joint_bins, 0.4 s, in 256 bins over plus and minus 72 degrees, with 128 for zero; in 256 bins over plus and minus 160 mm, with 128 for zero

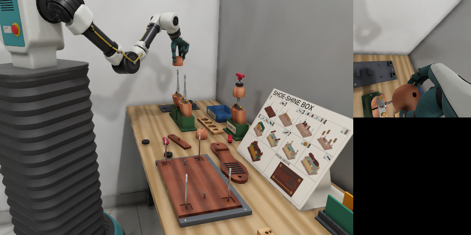R joints 40 9 90 10 -93 -1, 602 -285 332, 0 0 -100, 100 2 0, 48, tips 15 13 124, 24 77 126, 7 76 126, -10 43 56, -22 42 51. Torso joints 453. Base. Camera -699 -1090 536, 80 50 -33, 53 -85 -1

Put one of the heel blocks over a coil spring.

130 127 125 128 129 127 87 127 129 128 128 128 128 128 128 128 128 128 128 128 128 128 128 128 128 128
